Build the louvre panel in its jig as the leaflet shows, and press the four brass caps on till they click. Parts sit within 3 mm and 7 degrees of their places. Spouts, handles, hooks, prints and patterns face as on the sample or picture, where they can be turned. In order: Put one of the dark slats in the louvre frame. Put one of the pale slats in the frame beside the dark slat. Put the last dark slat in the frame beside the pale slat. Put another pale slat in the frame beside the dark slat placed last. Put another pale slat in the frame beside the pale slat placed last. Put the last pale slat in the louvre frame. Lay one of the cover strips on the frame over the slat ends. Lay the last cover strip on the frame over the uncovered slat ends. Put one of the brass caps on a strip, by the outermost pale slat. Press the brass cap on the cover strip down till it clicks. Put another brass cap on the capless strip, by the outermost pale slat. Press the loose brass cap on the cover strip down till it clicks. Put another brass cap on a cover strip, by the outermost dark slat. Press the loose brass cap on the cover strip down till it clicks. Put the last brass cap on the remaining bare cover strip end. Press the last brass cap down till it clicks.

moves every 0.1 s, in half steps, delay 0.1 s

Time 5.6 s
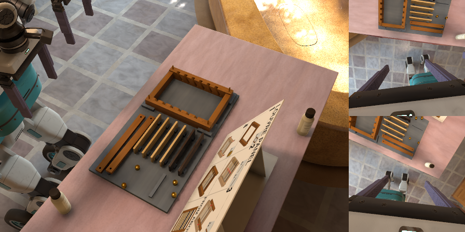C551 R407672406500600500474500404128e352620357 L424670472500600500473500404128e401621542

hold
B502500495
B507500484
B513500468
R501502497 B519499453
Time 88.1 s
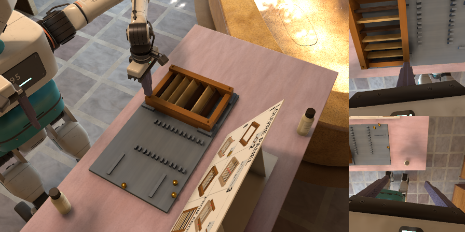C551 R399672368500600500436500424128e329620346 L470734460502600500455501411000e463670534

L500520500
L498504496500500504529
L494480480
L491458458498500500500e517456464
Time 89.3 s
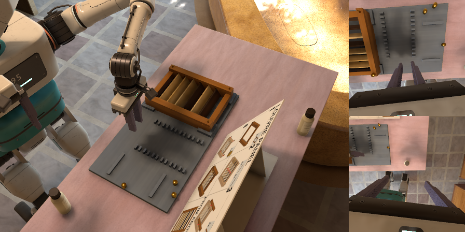C551 R399672368500600500436500424128e329620346 L461729418500600501456501410029e473650495

L476502392e488490392
L478502392498498500500e480494396
L478502392e476504398
L478506396e472510403
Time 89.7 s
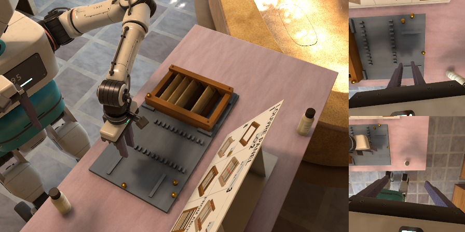C551 R399672368500600500436500424128e329620346 L456729395500600501458501409029e471648470

L482530414
L487550436498498500500
L497550466
L500536488
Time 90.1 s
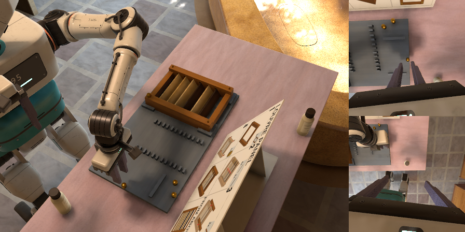C551 R399672368500600500436500424128e329620346 L452736378500600501458501409029e465653451

L502518498
hold
hold
L500500500
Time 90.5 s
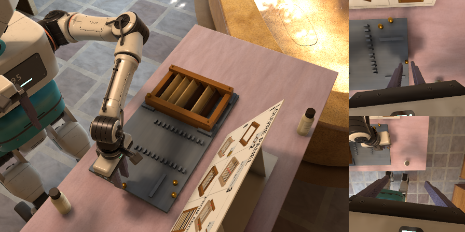C551 R399672368500600500436500424128e329620346 L453740378500600500459500409029e465656450

L500502500
L500508500
L500516500
L500528500
L500534500
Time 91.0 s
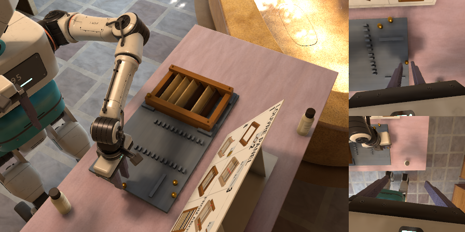C551 R399672368500600500436500424128e329620346 L453742378500600500459500409029e466657450

L500530500e500508496
L500522500
L500510500
hold
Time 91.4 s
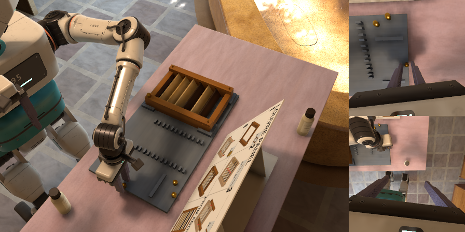C551 R399672368500600500436500424128e329620346 L453748378500600500459500409029e466659448

hold
L500500500500500500471
hold
hold
hold
